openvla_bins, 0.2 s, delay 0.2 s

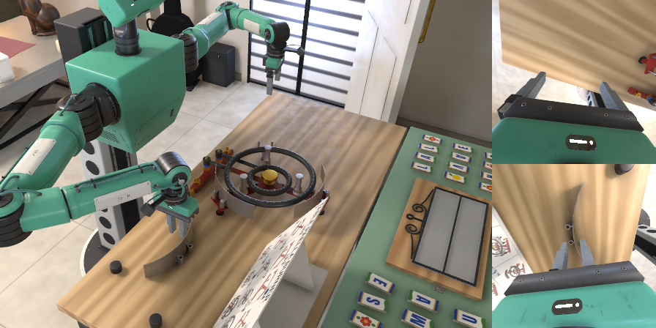R -184 179 1211, -3 79 62, -89 -31 35, 24. L 107 -308 1738, -3 79 62, -31 58 -75, 110. Base. Camera 1006, 3 -78 -62

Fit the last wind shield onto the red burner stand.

128 128 128 129 129 130 56 128 128 128 128 128 128 255 128 128 128
